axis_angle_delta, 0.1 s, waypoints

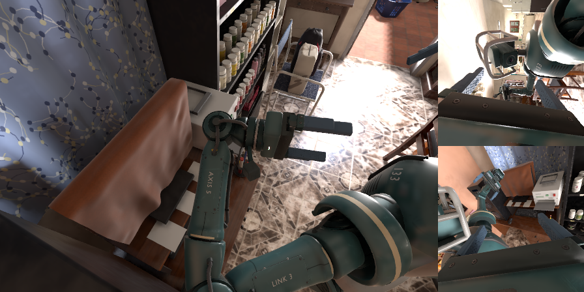R 278 -100 428, 8 92 -37, 96 -17 -22, 110. L 194 248 406, -55 -83 7, 14 -17 -97, 110. Camera 52 517 719, 55 -20 -81, -35 -94 0

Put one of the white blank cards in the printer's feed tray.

right position: 0.0 0.0 -0.1
left position: 1.6 2.5 0.9; rotation: -0.68 0.65 -0.35 27.1
